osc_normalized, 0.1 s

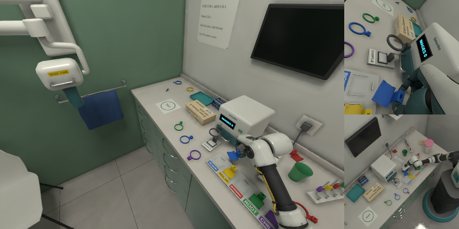R 463 -341 103, 2 -3 -100, 100 8 2, 10, tips 15 29 124, 15 63 125, 7 45 63, -10 43 56, -22 42 51. Base. Camera 76 -7 669, 77 -2 -64, -3 -100 0

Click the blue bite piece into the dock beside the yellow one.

[0.016, 0.093, -0.060, 0.005, 0.012, 0.157, 1.00, 0.000, 0.000, 0.000, 0.000, 0.000, 0.000, 0.000, 0.000, 0.000, 0.000, 0.000, 0.000, 0.000, 0.000, 0.000, 0.000, 0.000, 0.000]
